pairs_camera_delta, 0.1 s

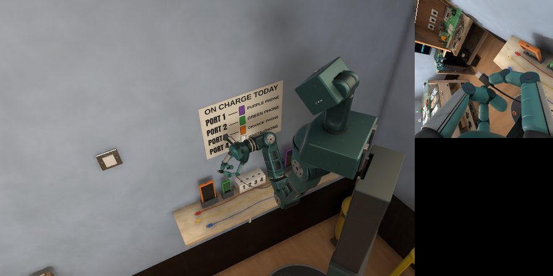R 62 146 1285, -65 73 22, 64 37 68, 26, tips 0 30 106, 17 10 137, -13 8 137. Base. Camera 1285, -12 -75 -65

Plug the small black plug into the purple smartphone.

position x=+16 y=-43 z=-19 rotation rx=-1.4 ry=-1.9 rz=+2.8 grip=-15 thumb thumb_x=+0 thumb_y=+0 thumb_z=-1 index index_x=-10 index_y=-6 index_z=-7 middle middle_x=+9 middle_y=-6 middle_z=-7
